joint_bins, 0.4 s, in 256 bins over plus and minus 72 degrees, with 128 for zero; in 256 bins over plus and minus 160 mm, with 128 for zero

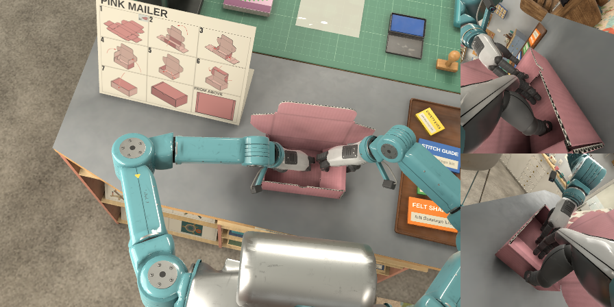R joints 82 37 -75 96 94 -67 -41, 495 -90 51, 9 -6 -99, -7 100 -7, 39, tips 15 21 124, 21 75 125, 4 77 125. L joints 86 35 -91 111 61 -48 4, 481 30 19, 22 4 -98, -27 96 -2, 50, tips 15 -14 124, 21 -79 126, 4 -80 125. Torso joints 263. Base. Camera -19 97 1283, 37 8 -93, 22 -97 1

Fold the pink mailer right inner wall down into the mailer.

124 130 129 127 128 131 124 82 128 128 128 128 126 128 128 125 128 128 128 128 128 128 128 128 94 128 127 128 128 128 128 128 128 128 128 128 128 128
